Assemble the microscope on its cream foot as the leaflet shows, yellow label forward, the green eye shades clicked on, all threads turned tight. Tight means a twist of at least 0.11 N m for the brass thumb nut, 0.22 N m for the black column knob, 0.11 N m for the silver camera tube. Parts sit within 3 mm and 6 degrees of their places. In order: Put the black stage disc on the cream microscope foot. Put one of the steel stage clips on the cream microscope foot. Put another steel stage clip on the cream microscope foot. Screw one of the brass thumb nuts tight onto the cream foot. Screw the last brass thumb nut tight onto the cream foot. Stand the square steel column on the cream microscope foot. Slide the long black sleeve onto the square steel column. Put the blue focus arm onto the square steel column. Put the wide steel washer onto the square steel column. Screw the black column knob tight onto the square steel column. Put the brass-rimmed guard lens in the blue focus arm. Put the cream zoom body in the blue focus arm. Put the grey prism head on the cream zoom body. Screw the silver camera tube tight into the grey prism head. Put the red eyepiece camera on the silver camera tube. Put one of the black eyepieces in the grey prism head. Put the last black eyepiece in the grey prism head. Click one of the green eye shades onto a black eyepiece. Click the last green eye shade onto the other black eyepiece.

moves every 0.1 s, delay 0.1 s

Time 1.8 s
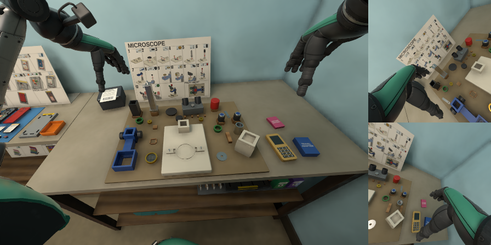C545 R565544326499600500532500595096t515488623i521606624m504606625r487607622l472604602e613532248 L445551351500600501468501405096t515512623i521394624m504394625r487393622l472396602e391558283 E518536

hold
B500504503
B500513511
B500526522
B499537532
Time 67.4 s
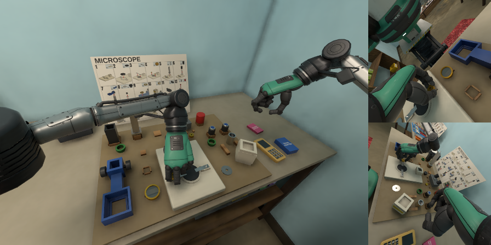C538 R574566349500600500403500523010t518530606i518565608m506544574r490540566l479539559e618547271 L497597309499600501491499600010t519465624i524442625m504440625r490457556l478458551e438541279 E486526

L501499499501498500500t501500500i500499500m500501500
L501499499501498500500t500501500m500499500
L500499499500498500500t500501500i500499500m500498500
L500499499500498500500t499501500i500499500m500498500
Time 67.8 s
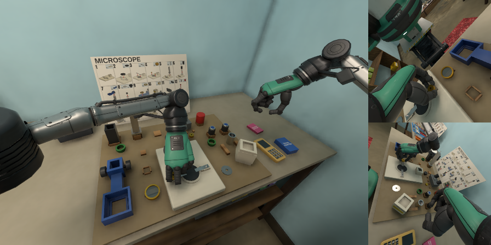C538 R574565349500600500403500523010t518530606i518565608m506544574r490540566l479539559e618547271 L497597309499600501489499599013t520467624i524440626m504439625r490457556l478458551e437541279 E486526

Lt499502500i499498500m500498500
Lt497505500i499494500m501495500r500502504l500501503
Lt496505500i499493499m501496500
Lt497503500i500496499m502498500r500502507l501502506
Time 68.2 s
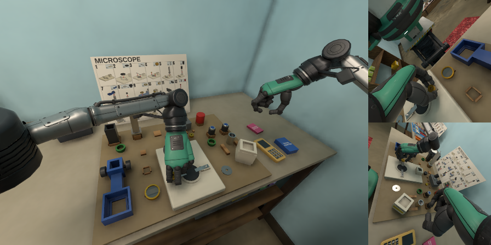C538 R574566349500600500403500523010t518530606i518565608m506544574r490540566l479539559e618547271 L497597309499600501487499599020t519470624i523437626m504435625r490457557l478458551e437541279 E486526

Li500499500r500500504l500501503
L500500499500498500500t499500500r500500503l500500503
L500500499500491500500i500501500r500500502l500500502e494498499
L499500499500481500500
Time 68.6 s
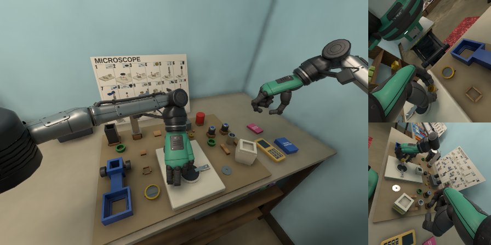C538 R574566349500600500403500523010t518530606i518565608m506544574r490540566l479539559e618547271 L497597309499600501486499599026t516473624i523433625m506433625r490459563l478460556e436541279 E486526

L499499499500466500500r500500502
L500499498500453500500l501500501e459500488
L500499498500447499500r500501501
L500498498500446499500r500501501e453493479
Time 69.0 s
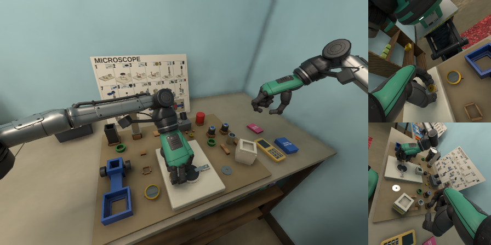C538 R574566349500600500403500523010t518530606i518565608m506544574r490540566l479539559e618547271 L497597309498600501444498583025t515473624i523434625m506433625r490459565l478460558e425540276 E486526

L500499498500445499500l500501501
L500498498500446499500e463481477
L501499497500451499500
L502498498501457499500e486463485
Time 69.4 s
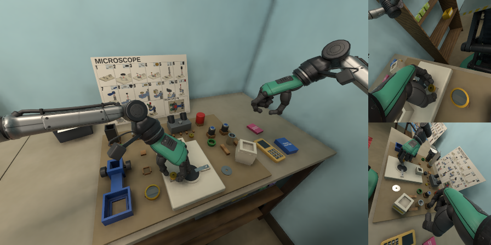C538 R574566349500600500403500523010t518530606i518565608m506544574r490540566l479539559e618547271 L497597309498600501402498518025t515473624i523434625m506433625r490460566l479461560e407535268 E486526

L502498498501461499500
L502498498501465499500e509453494
L502500497500469499500e511464496
L501500498499470500500e505486499
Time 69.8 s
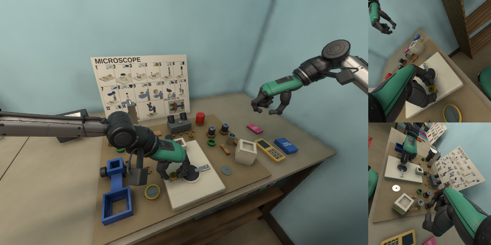C538 R574566349500600500403500523010t518530606i518565608m506544574r490540566l479539559e618547272 L498597308499600501408499461025t515473624i523434625m506433625r490460566l479461560e406518263 E486526

Re499501501 L500500497499465500500e497515503
L500500499500459500500e495532508
L500499501501457500500
L501499501501463500500
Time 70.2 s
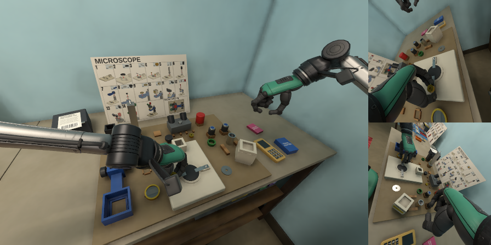C538 R574566349500600500403500523010t518530606i518565608m506544574r490540566l479539559e618547271 L498597308499600501438500421025t515473624i523434625m506433626r490460566l479461560e406521264 E486526

L502499499501473500500
L501500499500486500500
hold
hold
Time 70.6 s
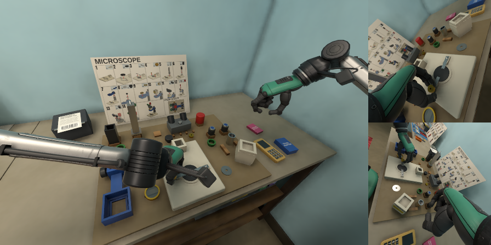C538 R574566349500600500403500523010t518530606i518565608m506544574r490540566l479539559e617547271 L498597308500600502474502404025t515473624i523434625m506433625r490460566l479461560e410524268 E486526

hold
L500500499500501501500t500495500i500503500m500505500
Li500504500
L500500499500502500500t500495500m500506500
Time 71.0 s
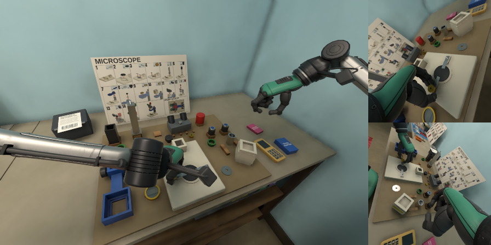C538 R574566349500600500403500523010t518530606i518565608m506544574r490540566l479539559e618547272 L498597308499600502474501404023t515472624i523434625m506434626r490460566l479461560e411524268 E486526

L500499499500503500500t500495500i500504500m500500499
L500499498500508500500t499500500i500504500
L500500498500514500500i500504500
L499500499500522500500t500493498i500502499m500505499
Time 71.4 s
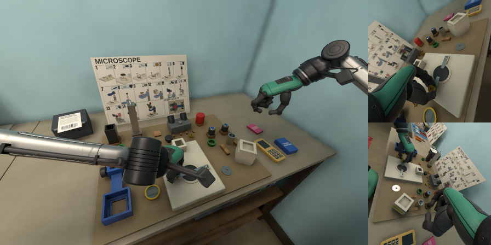C538 R574566349500600500403500523010t518530606i518565608m506544574r490540566l479539559e618547271 L498597308499600501468501405016t515468625i523439625m506435625r490460566l479461560e410524268 E486526

L499500499500529500500t502482494i499506497m500510497r500500498l500499498e487497490
L499500499500533500500t503473490i498511496m499514495r500500497l501500497
L499499499500534500500t501472489i498512496m499514494l501499497
L499499500501533499500t498475489m500514494r500500497l501499497
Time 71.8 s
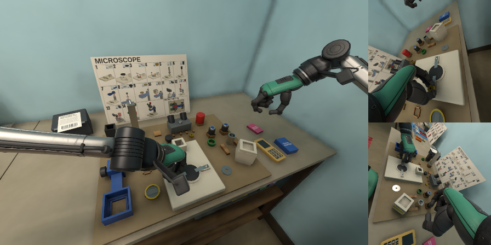C538 R574566349500600500403500523010t518530606i518565608m506544574r490540566l479539559e618547272 L498597308498600501439500421012t518466624i523441624m506437625r490460565l479461558e405523264 E486526

L499499500501533499500t495477489r500500497
L499499500501533500500t492478490m500514493l500500498
L497501503500533500500t495482492m499513494r499500497l500500498
L497501503500534500500
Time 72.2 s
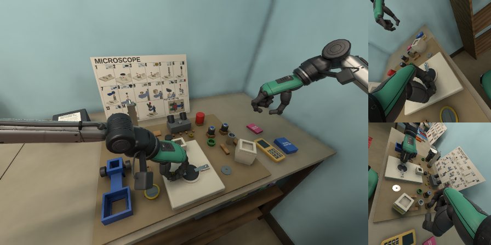C538 R574565349500600500403500523010t518530606i518565608m506544574r490540566l479539559e617547272 L498597308499600501407499464000t523456621i523445624m506439625r491460561l479460555e402526263 E486526

L497501503501534500500i499508497m501512495r500499497l500500498e508525509
L497501502501534500500
L497501502500534501500
L497502501500534501500t491491496r499499499l500499499e522514515
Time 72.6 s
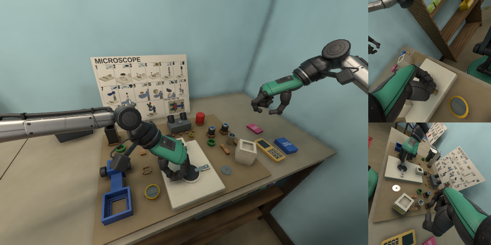C538 R574566349500600500403500523010t518530606i518565608m506544574r490540566l479539559e618547272 L498597308500600502401500512000t527449619i523444624m506442624r490459558l479460552e405536267 E486526

L496502502500533501500t491494498i498508497m499508497
L496502501500533501500t492493497i498510496m499508497r500498499
L496502501501534501500t492493497m499508497e529505514
L496503501501534502500t492493496i498513495e531501513
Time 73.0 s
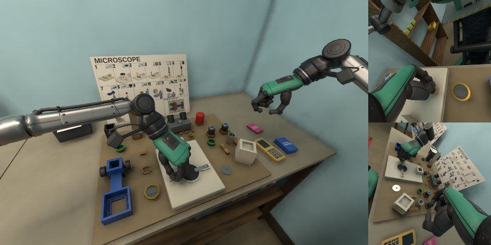C538 R574565349500600500403500523010t518530606i518565608m506544574r490540566l479539559e617547272 L498596308501600501418500557000t526446618i523440625m506445623r490458557l478459551e415541273 E486526

L495503501500533502500t493492496i498514495m500507496e533500513
L495503501500533502500i498515495m500507496
L494503501501534502500m500506497l500499500
L494502501501532502500i498516494m500506497
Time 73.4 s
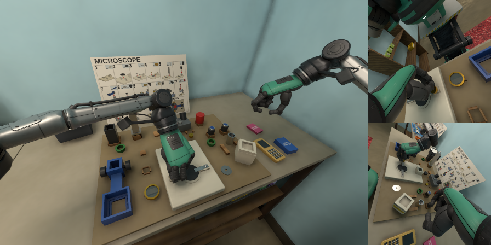C538 R574566349500600500403500523010t518530606i518565608m506544574r490540566l479539559e617547272 L498596309501600501454500589000t524445617i523439626m505448622r490457556l478459551e428541278 E486526

L494502501500528502500
L494502501500517502500i499517494e517497503
Lt495493496i499517494
L494502502501501502500
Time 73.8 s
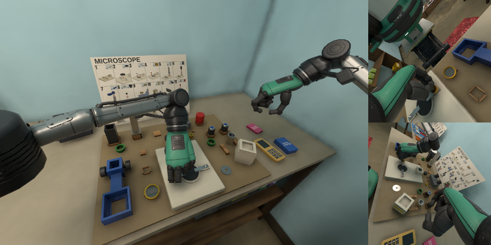C538 R574566349500600500403500523010t518530606i518565608m506544574r490540566l479539559e617547272 L498596309501600500491500600000t523444617i523439626m505450621r490457556l478458551e437541280 E486526

hold
L499500500500500500500
hold
hold
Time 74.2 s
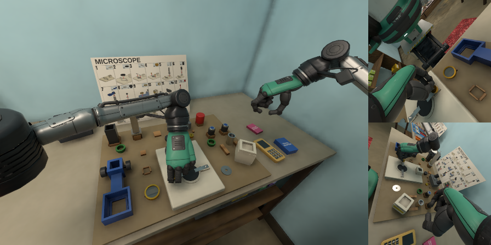C538 R574566349500600500403500523010t518530606i518565608m506544574r490540566l479539559e618547272 L499596309502600500492501600000t523445617i524439626m505452620r490457556l478458551e438541280 E486526

hold
L500500499500500500500
Lt495492496
Lm500501500
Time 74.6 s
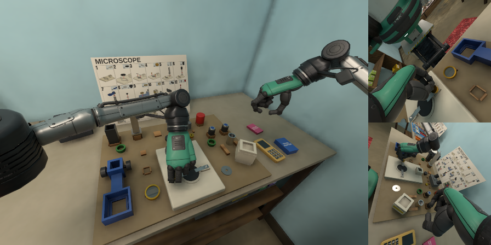C538 R574566349500600500403500523010t518530606i518565608m506544574r490540566l479539559e618547272 L499596309502600499492501600000t523445617i524439626m505453619r490457556l478458551e438541280 E486526

Lt495492495
L500500499500500500500i497515495
Lt495493495
hold
Li499514495
Lt496493494
L499501500501500501500t495496496i499511497m500499501
L496502502502499503500t494508501i500503499m500492503r500502502l501502502
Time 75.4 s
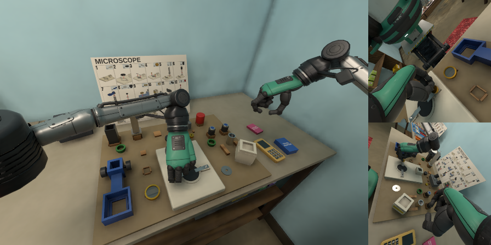C538 R574566349500600500403500523010t518530606i518565608m506544574r490540566l479539559e618547272 L499596308503600499492501600000t522447617i523440626m505454619r490457556l478458551e438542280 E486526

L494502503502499503500t493523505i501493501m501484505r500502506l501503504
L494503502501499503500t495527506i501490502m501482505r500502508l501502507
L495503500500494502500t496526506i500492501m501480506
L495503500500485501500t498524507i500497500m501483505r500500504
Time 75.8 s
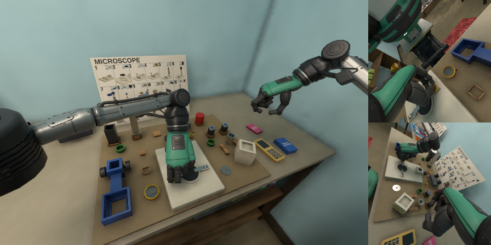C538 R573566349500600500403500523010t518530606i518565608m506544574r490540566l479539559e617547272 L498596309500600501491499600002t517456617i524434627m506444622r490460562l479461556e437541280 E486526

L496503502501472500500t499525508i500500499m500496501l500500502e475502495
L497503503501458500500t501526508i500501499m500502499e462501491
L496504503500449500500t502527507i500501499m500504499
L495505503500445500500t503527507e451500481
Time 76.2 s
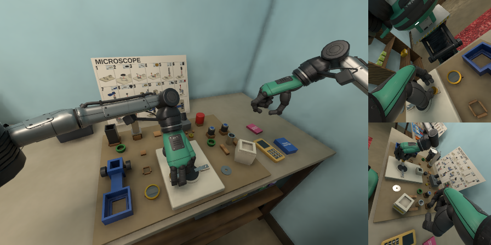C538 R574566349500600500403500523010t518530606i518565608m506544574r490540566l479539559e617547272 L498596309499600502455498589014t513460619i524432626m506431626r490460566l479461560e428541278 E486526

L494505502500444500500t504527507i500501500e452495477
L493505501499444500500t505527506e457489476
L493506500499447499500t506529506e465484477
L494506499499452499500t507530505i500501499e475476481
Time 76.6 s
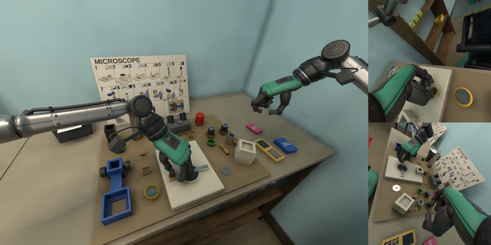C538 R574566349500600500403500523010t518530606i518565608m506544574r490540566l479539559e617547272 L499596309499600502405498530013t513461621i524433626m506434625r490460566l479461560e409538270 E486526

L495506496499456500500t508531505e487465486
L496507495499460500500t508530504e498461491
L500500498501464499500t499498500e505462494
L502499497500467499500t495485498e504484498
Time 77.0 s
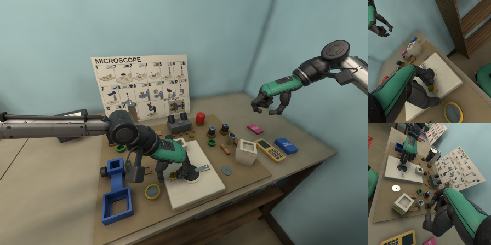C538 R574566349500600500403500523010t518530606i518565608m506544574r490540566l479539559e618547272 L498597308498600501404498473039t519487626i524434625m506434625r490460566l479461560e404524264 E486526

L502500496499464500500t495484498e497514502
L501501498500458500500t498491498e499534508
L500499501501456500500
L500499501501461500500t500498500
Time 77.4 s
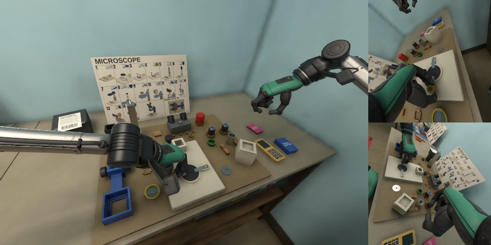C538 R574566349500600500403500523010t518530606i518565608m506544574r490540566l479539559e618547272 L498597308498600500430499428027t515476625i524434625m506433625r490460566l479461560e404526264 E486526

L501499500501471500500
L501500499500485500500
hold
hold
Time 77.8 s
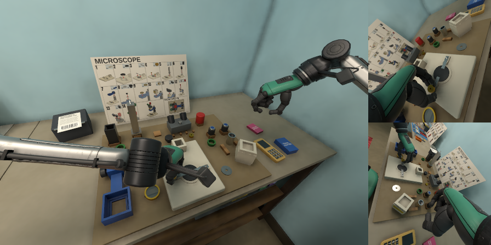C538 R574566349500600500403500523010t518530606i518565608m506544574r490540566l479539559e618547271 L498597308499600502473501404025t515473625i524434625m506433625r490460566l479461560e409529268 E486526

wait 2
Lt500499500m500502500
L500500499500501500500t500495500i500504500m500505500
L500500499500502500500m500505500
L500500499500503500500t499495500i500504500m500501500
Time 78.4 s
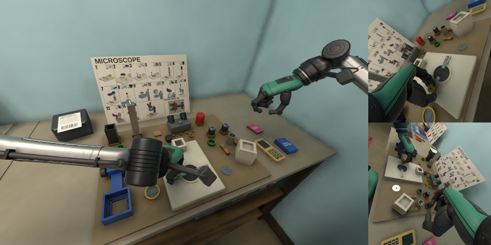C538 R574566349500600500403500523010t518530606i518565608m506544574r490540566l479539559e618547271 L498597308499600501473501404022t516471625i524435625m506435626r490460566l479461560e409529268 E486526

L500500498500507500500t499495500i500504500
L500500498500514500500t499500500i500504500
L500500499500523500500t500499499i500501500m500502499
L499500499500529500500t501489496i499504498m500507497r500500499l500500499
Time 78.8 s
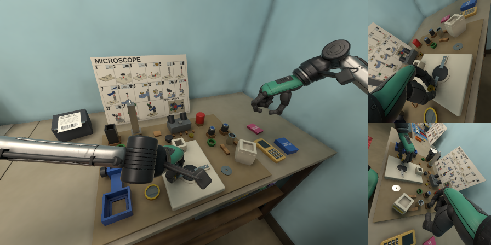C538 R574566349500600500403500523010t518530606i518565608m506544574r490540566l479539559e618547271 L498597308499600501466501406015t515467625i524439625m506435626r490460566l479461560e407529267 E486526

L499499499501532500500t502478492i498508497m499512495r500500497l500500497e488495490
L499499499501534500500t501471488i498512495m499515493
L499499500500534500500t499474489i498511496r500500497l501500497
L499499501500533499500t496476490r500500497
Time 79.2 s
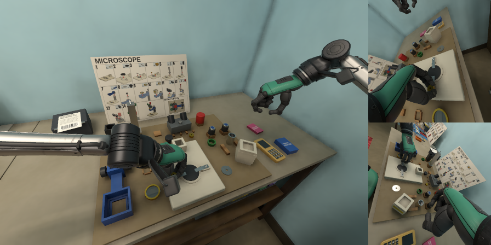C538 R574566349500600500403500523010t518530606i518565608m506544574r490540566l479539559e618547271 L498597308498600501426499433010t520463624i524442624m505436625r491460563l479461557e402528263 E486526

L497499503501533499500t493482492m500516493l501499498
L497500503501533500500t496482491m500513494r499500497l500500498
L497501503500533500500t496482491i499507497m500513494l500500498
L498501503500533500500r500499497l500500498
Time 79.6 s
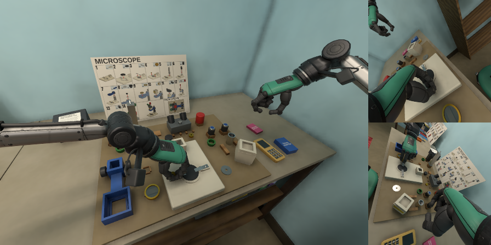C538 R574566349500600500403500523010t518530606i518565608m506544574r490540566l479539559e618547272 L498597308499600502403499476000t524455621i523445623m506439625r490460560l479460555e402533264 E486526

L498501502500534500500t493488494l500499498e516518512
L498500502500534500500i498508497m499512495r500499498
L498500502500533500500l500499499
L497501502500533500500r499499499l500499499
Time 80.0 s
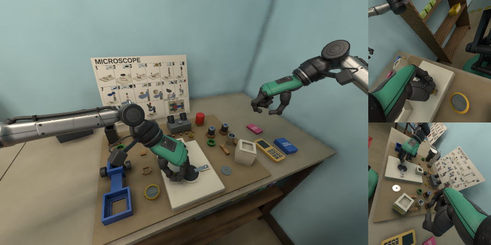C538 R574566349500600500403500523010t518530606i518565608m506544574r490540566l479539559e617547272 L498597308499600502403499525000t526448618i523444624m506442623r490459557l479460552e407541268 E486526

L497501503500533501500t493491496i498511496m500509496e528505515
L497501503500533501500r500499499l500499499
L497501502500534501500r500499499
L496502501500534501500t493492497i499515495e531500512
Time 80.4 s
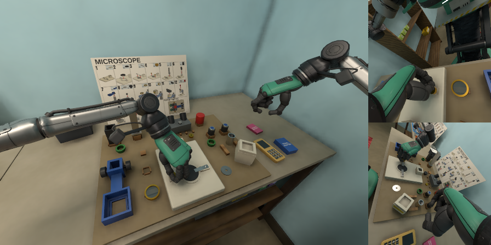C538 R574566349500600500403500523010t518530606i518565608m506544574r490540566l479539559e617547272 L498597309500600501426499567000t526446617i523440625m505445623r490458556l478458551e418544274 E486526

L496502501500533501500m500507497e531497511
L496502501501533501500i498516494e531497509
L496502501501532502500i497518494m500507497
L495502501500528502500t495493497
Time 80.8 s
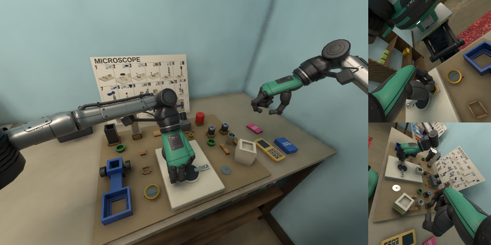C538 R574566349500600500403500523010t518530606i518565608m506544574r490540566l479539559e617547272 L498596309501600501466499594000t524444617i524438626m505448622r490457556l478458551e431543278 E486526

L495502501500517502500t495493496
Lt495492496m500505498
L495502502i496519493
hold
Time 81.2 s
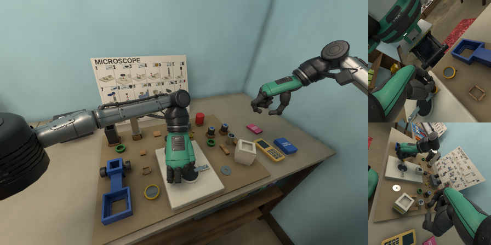C538 R573566349500600500403500523010t518530606i518565608m506544574r490540566l479539559e617547272 L498597309500600500492500600000t523444617i525438626m505451621r490457556l478458551e437543280 E486526

L499500500500500500500
hold
Lt496491495
hold
